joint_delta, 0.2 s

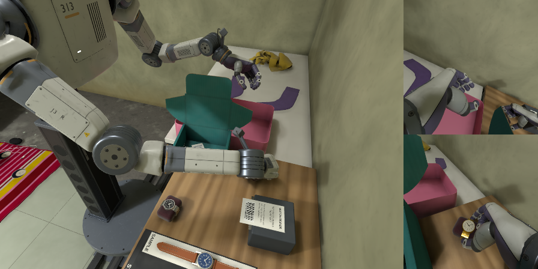R joints 44 0 -32 42 59 -56 -25, 635 31 833, -26 31 -91, 77 64 0, 31, tips 15 15 124, 14 79 125, 7 43 68, -10 40 61, -21 40 55. L joints -2 34 0 120 31 -50 73, 553 259 1023, 47 -67 -58, -82 -57 0, 34, tips 15 -22 124, 21 -71 126, 4 -71 125, -12 -72 122, -27 -73 109. Torso joints 800. Base. Camera 613 -511 1443, -23 71 -66, 95 31 1

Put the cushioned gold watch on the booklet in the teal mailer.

R497516496567484467551485t501517497i502482497m500500498r500500498l500501499 L499500500501500500500501t500500500r500500500l500500500 B500500500
